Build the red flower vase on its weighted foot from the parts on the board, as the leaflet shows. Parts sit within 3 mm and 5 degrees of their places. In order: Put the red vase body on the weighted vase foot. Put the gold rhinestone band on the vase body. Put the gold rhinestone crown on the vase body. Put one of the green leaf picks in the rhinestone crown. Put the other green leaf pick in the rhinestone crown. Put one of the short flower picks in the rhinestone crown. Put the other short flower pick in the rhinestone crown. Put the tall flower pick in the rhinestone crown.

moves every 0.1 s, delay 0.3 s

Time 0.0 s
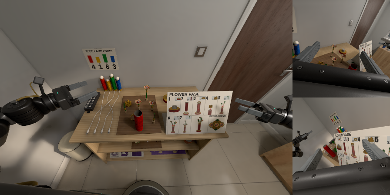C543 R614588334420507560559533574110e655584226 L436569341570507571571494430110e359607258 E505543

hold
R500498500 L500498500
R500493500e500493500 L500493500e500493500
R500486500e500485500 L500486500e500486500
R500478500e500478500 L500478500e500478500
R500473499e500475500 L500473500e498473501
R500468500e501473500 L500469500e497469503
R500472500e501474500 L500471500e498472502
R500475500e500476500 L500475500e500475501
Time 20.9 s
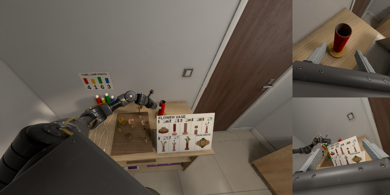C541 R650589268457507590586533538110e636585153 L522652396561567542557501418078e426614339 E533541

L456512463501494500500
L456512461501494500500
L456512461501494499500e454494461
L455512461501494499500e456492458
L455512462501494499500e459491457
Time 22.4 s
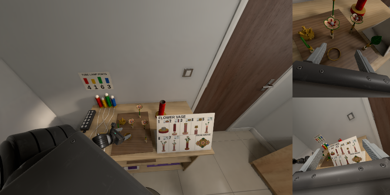C541 R650589268457507590586533538110e636585153 L461671344545563563581501441078e371607282 E533541

L503518507
L502509504
hold
hold
hold
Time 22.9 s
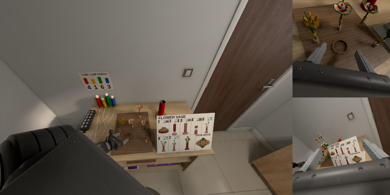C541 R650589268457507590586533538110e636585153 L457683343540561568586500449078e375615270 E533541

hold
L502505504
L505511508
L508518514
L511523517500500500491
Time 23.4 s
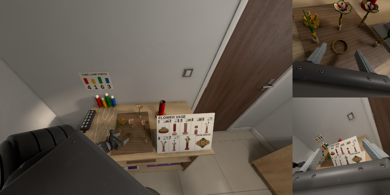C541 R650589268457507590586533538110e636585153 L457684343540562568586500449078e376616271 E533541

L510524516
L509523513
L506518509
L504513506
L501507503
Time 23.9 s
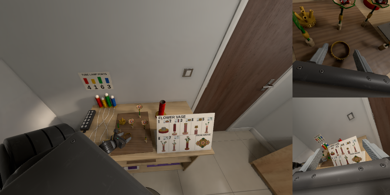C541 R650589268457507590586533538110e636585153 L461693350540561568586500449069e382622274 E533541

hold
hold
hold
L500500500500500500460
L500500500500500500460
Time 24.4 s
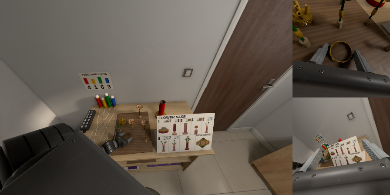C541 R650589268457507590586533538110e636585153 L462697352540561568586500449069e386625275 E533541

L500500500500500500460
L500500500500500500490
L500500500500500500490
L500500500500500500490
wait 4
L500493500
L500485500
L500474500
L502466500500501500500
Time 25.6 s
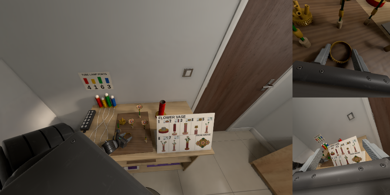C541 R650589268457507590586533538110e636585153 L462697352540561568586500449057e386625275 E533541

L511459499499503500500
L520455499499506500500
L530454504500507500500
L535455512500508500500
L539458519500507500500
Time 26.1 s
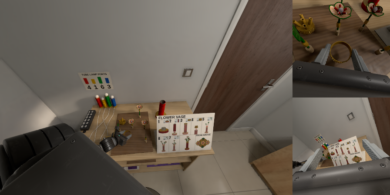C541 R650589268457507590586533538110e636585153 L464685352541562567585500448057e381620278 E533541

L539462524499507500500
L540465527499506499500
L540466530500506499500
L540469531500505500500
L541470533500505500500
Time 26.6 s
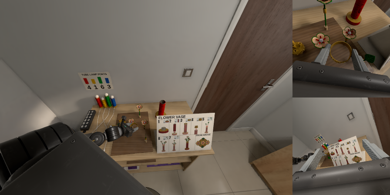C541 R650589268457507590586533538110e636585153 L480665357548562562579500439057e382618294 E533541

L541472535500505500500
L541474535499505500500
L541476536499505500500
L542478536500505500500
L542480537500505500500
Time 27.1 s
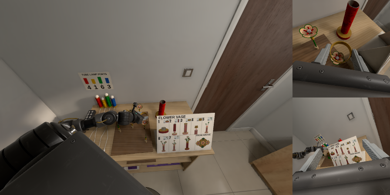C541 R650589268457507590586533538110e636585153 L499651372553562558574500432057e396616318 E533541

L542482537500506500500
L542484539500506500500
L542489539500506500500e548495521
L542496538501507500500
L539503534501507500500
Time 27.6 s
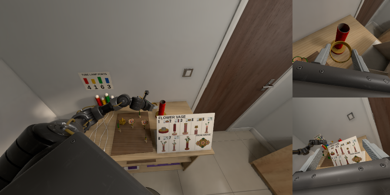C541 R650589268457507590586533538110e636585153 L518640390558562553568500426057e417614336 E533541

L529514525501506500500
L518522515501505500500
L507523506
L501517501
L499509500
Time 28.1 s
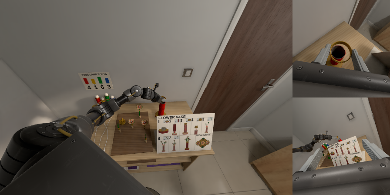C541 R650589268457507590586533538110e636585153 L536639405563562547560500420057e438610344 E533541

hold
L500501500
hold
hold
L499501500
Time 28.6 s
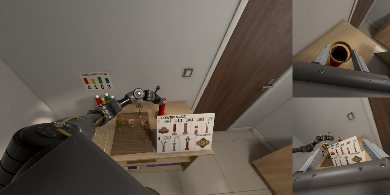C541 R650589268457507590586533538110e636585153 L539647408564562546557501418057e441612343 E533541

L498503500
L498504501
L499505501
L500505501
L500506500
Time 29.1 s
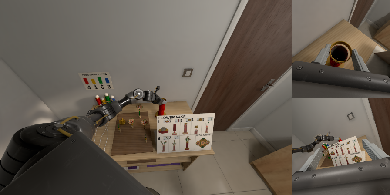C541 R650589268457507590586533538110e636585153 L539648408564562546557501418057e440612343 E533541

L500506500
L499506499
L500506499
L500505500
L500504500
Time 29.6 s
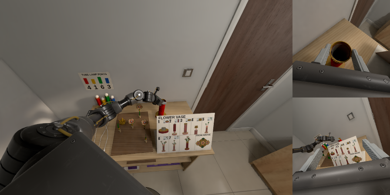C541 R650589268457507590586533538110e636585153 L539650408564562546557501418057e440613343 E533541

hold
hold
hold
L500505500
L500513500
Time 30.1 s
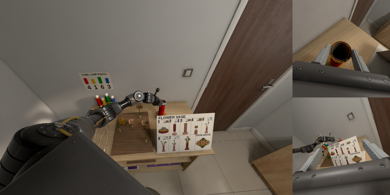C541 R650589268457507590586533538110e636585153 L539652408564562546557501418057e440614342 E533541

L500524500
L499532500
L499536500
L500537500
L500537500
L500538499
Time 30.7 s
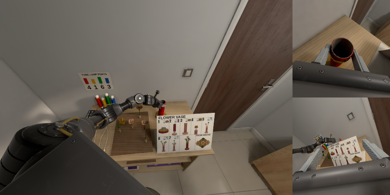C541 R650589268457507590586533538110e636585153 L539660408564562545557501418057e441616340 E533541

L499537500e515511490
L500537499
L499534500
L499532499
L499525500
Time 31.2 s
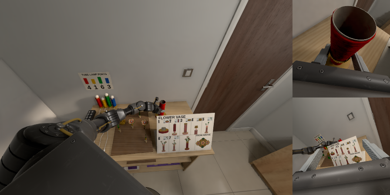C541 R650589268457507590586533538110e636585153 L539677408564562545557501418057e447620337 E533541

L500518500
L500513500
L500509500
L500506500
hold
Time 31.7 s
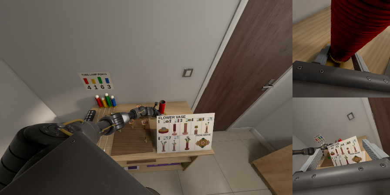C541 R650589268457507590586533538110e636585153 L539691408564562546557501418057e454623334 E533541

hold
hold
L499499500500500500513
hold
L500500500
hold
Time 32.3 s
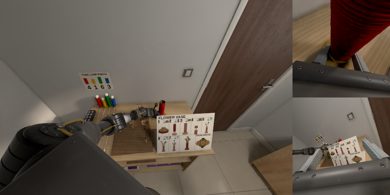C541 R650589268457507590586533538110e636585153 L539694408564562546557501418057e457623334 E533541

hold
hold
L498498499
L494495496
L489491493
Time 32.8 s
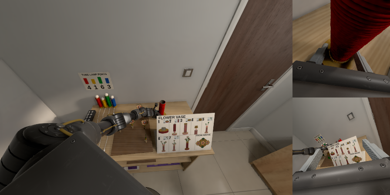C541 R650589268457507590586533538110e636585153 L539694408564562546557501418070e457623334 E533541

L485486490
L482483488499500500515
L482482487
L484484488
L488489491
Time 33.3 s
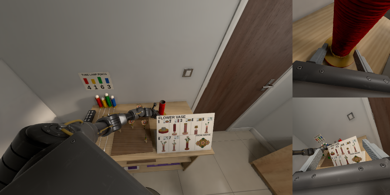C541 R650589268457507590586533538110e636585153 L535690405564562546557501418070e449624333 E533541

L493494495
hold
hold
L500500500
hold
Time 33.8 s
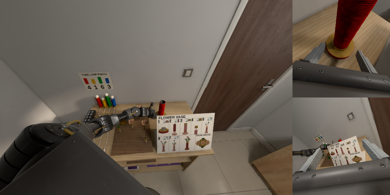C541 R650589268457507590586533538110e636585153 L529684401564562545557500418085e436624332 E533541

L500498500
L500492500
L499483499501500500495
L495468496501502500500
L489456492500503501500e474489505
L480447490500504501500
L472448488499505501500
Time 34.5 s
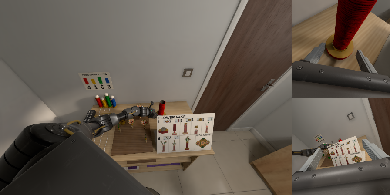C541 R650589268457507590586533538110e636585153 L529681401564562545557500418085e435624332 E533541

L462453489499505501500
L455461490499505501500
L446470492500505500500
L442479493499505500500
L438487493499504499500
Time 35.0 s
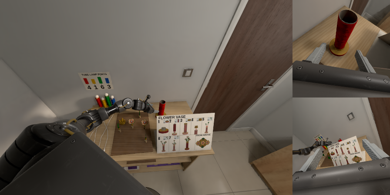C541 R650589268457507590586533538110e636585153 L519659396566563542552501415080e419615335 E533541

L437494494499504499500
L438501495499504499500
L438506496
L438512496500503499500
L439515495500503499500
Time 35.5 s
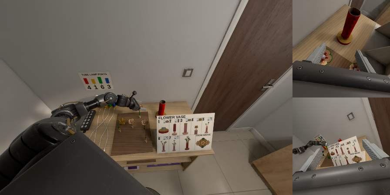C541 R650589268457507590586533538110e636585153 L495650393568563537547501412080e394601331 E533541

L440520495500503499500
L442523494500503499500
L444528492500503499500
L446530491500503500500
L451535488500504501500
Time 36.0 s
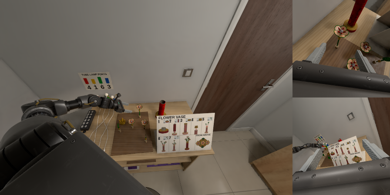C541 R650589268457507590586533538110e636585153 L466654391571562533543500410080e378586323 E533541

L457538486500504501500
L469540486500504501500
L483537489500503501500
L496528495
L502519499
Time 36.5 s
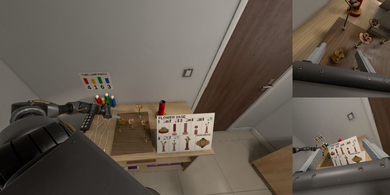C541 R650589268457507590586533538110e636585153 L439670386573562528537499407080e373584318 E533541

L503509501
L502504500
hold
hold
hold
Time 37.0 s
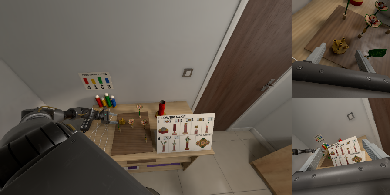C541 R650589268457507590586533538110e636585153 L435682383573563526534500406080e377593317 E533541

L504505502
L509512504
L516521505
L519526507500500500489
L519528506
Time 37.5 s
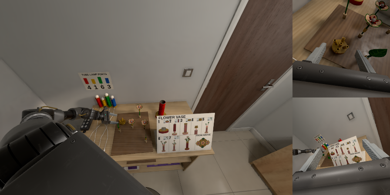C541 R650589268457507590586533538110e636585153 L435683384573563526534500406080e377593318 E533541

L515525506
L511520504
L508514503
hold
L501503500
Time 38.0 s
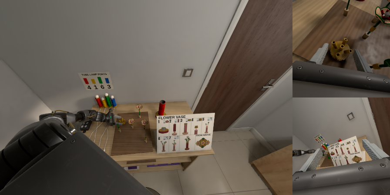C541 R650589268457507590586533538110e636585153 L443693386573563526534499406069e387604321 E533541

hold
hold
hold
L500500500500500501460
L500500500500500501460
L500500500500500500460
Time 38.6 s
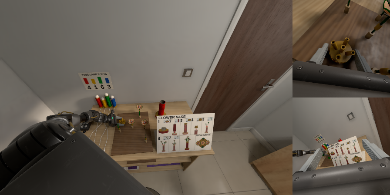C541 R650589268457507590586533538110e636585153 L445698387573563526534500406069e391607322 E533541

L500500500500500500490
L500499500500500500490
L500499500500500500490
hold
L500500500
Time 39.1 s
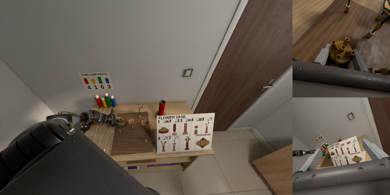C541 R650589268457507590586533538110e636585153 L445698387573563526534500406057e390607322 E533541

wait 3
L500493500
L500484500
L500471501e482484495
L501462502501499500500e478478494
L506454505500497500500
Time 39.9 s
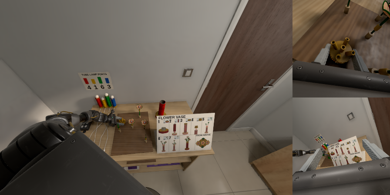C541 R650589268457507590586533538110e636585153 L445696387573563526534500406057e390607322 E533541

L513449509500494499500
L522447513500492499500
L528447514501492499500
L535449514501491499500
L540452513500491499500
